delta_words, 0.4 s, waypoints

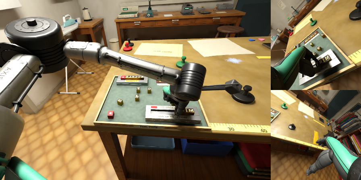R 528 60 42, 0 100 0, 43 0 90, 96, tips 15 -12 123, 21 106 124, 4 106 125, -13 107 122, -28 104 102. L 131 357 322, 0 100 0, -10 0 -99, 8, tips 15 -30 124, 16 -61 125, 7 -45 63, -10 -42 56, -22 -42 51. Base. Head 26 31. Camera 402, -4 62 78, 100 7 0

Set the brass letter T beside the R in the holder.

R right 0 L right 0 open 8t500506500i500495500m500500500r500500500l501501500 B500500500
